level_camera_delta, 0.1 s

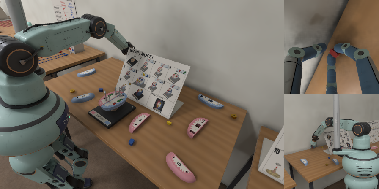R 18 571 1184, 44 79 43, -57 61 -55, 16, tips 0 -20 147, 13 7 147, -12 7 147. Base. Camera 598, 2 58 81, 100 -4 0

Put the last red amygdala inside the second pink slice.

R493469492499505501485t500500499i493499497m507500497 B500500500
